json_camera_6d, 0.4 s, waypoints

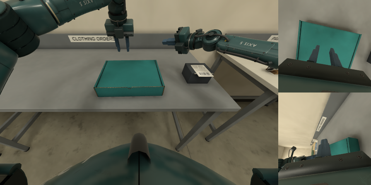R 138 -270 512, -71 -32 63, 47 46 76, 0. L -79 -221 483, 0 50 87, 100 0 0, 34. Base. Head 0 45. Camera 362, 0 -71 -71
{"right": {"position": [0.138, -0.270, 0.512], "rotation": [0.528, -0.832, 0.171, 0.471, 0.455, 0.756], "gripper": 0.000}, "left": {"position": [-0.079, -0.221, 0.483], "rotation": [-0.004, -0.867, 0.498, 1.000, -0.004, 0.000], "gripper": 0.034}, "base": [0.000, 0.000, 0.000], "head": [-0.001, 0.787]}

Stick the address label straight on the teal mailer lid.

{"right": {"position": [0.224, -0.246, 0.464], "rotation": [0.832, -0.529, 0.168, 0.224, 0.597, 0.771], "gripper": 0.000}, "left": {"position": [-0.079, -0.221, 0.483], "rotation": [-0.004, -0.868, 0.497, 1.000, -0.004, 0.000], "gripper": 0.034}, "base": [0.000, 0.000, 0.000], "head": [-0.001, 0.787]}
